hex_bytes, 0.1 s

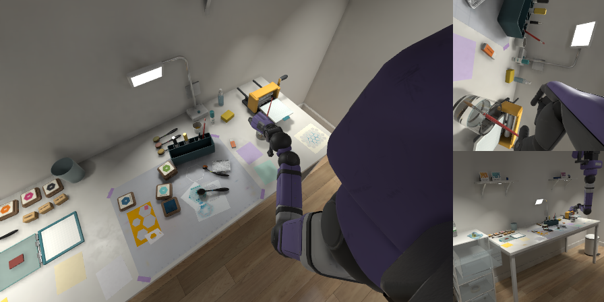R 173 700 606, 39 51 76, -88 -2 47, 22, tips 16 19 106, 17 77 105, 6 36 86, -8 32 78, -18 32 70. Base. Head -122 58. Camera 976, 0 85 53, 100 0 0

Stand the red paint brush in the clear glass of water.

done
